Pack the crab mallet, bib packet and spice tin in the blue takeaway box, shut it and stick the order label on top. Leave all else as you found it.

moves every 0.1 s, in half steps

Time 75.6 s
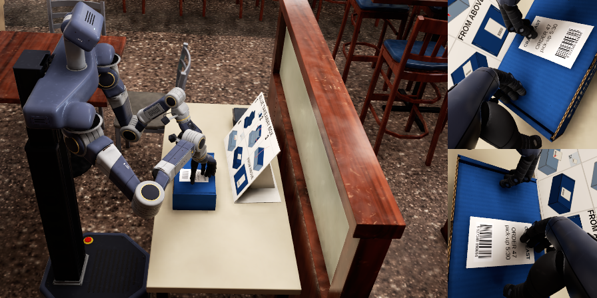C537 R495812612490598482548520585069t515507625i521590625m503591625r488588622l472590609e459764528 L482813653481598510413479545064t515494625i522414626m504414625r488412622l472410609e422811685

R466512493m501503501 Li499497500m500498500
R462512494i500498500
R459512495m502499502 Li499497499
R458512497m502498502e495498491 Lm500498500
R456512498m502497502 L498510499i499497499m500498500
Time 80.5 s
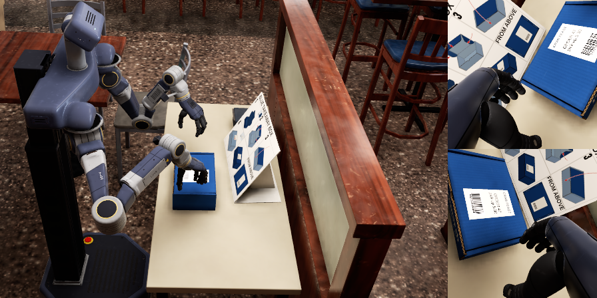C537 R488795584493599491568511572066t515506625i520588625m504587626r488588622l472590609e433762506 L484795666490599505412489546066t515494625i521412626m504412625r488412622l472410609e431805698

L497498501
done
